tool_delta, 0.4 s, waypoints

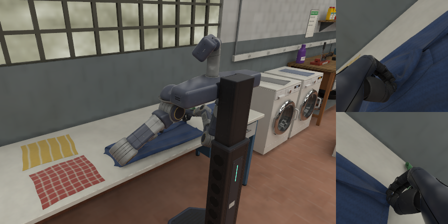R 138 776 1624, -24 92 30, -57 -39 72, 0, tips 17 48 121, 21 59 126, 4 54 125, -12 49 122, -28 51 109. L -183 772 1233, -15 97 20, 60 25 -76, 0, tips 15 -48 121, 17 -60 126, 4 -55 125, -13 -51 122, -27 -53 109. Base. Camera 1611, 0 40 92, 100 0 0

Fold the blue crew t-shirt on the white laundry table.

R500500500t502523487i499478491m500492495r500500500l500500500 L499499501t504475486i502521491m501508496r500500500l500500500 B500500500
